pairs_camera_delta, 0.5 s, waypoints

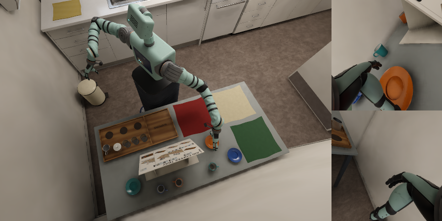R -592 -281 1226, 2 40 92, -75 61 -25, 72, tips 13 -3 105, 18 81 105, 3 82 106. L 367 244 1191, 2 44 90, -7 -90 44, 81, tips 13 31 89, 18 -110 90, 3 -111 91. Base. Camera 2066, -2 -40 -92

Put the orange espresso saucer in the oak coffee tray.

R: position x=-1 y=+0 z=+0 rotation rx=+0.6 ry=+0.0 rz=-0.1 grip=+1 thumb thumb_x=+0 thumb_y=+0 thumb_z=+0 index index_x=+0 index_y=+0 index_z=+0 middle middle_x=+0 middle_y=+0 middle_z=+0 | L: position x=-1 y=+8 z=+17 rotation rx=+0.7 ry=+0.3 rz=+0.2 thumb thumb_x=+0 thumb_y=+0 thumb_z=+0 index index_x=+0 index_y=+0 index_z=+0 middle middle_x=+0 middle_y=+0 middle_z=+1 | base forward=+1 left=+0 turn_left=+0.0
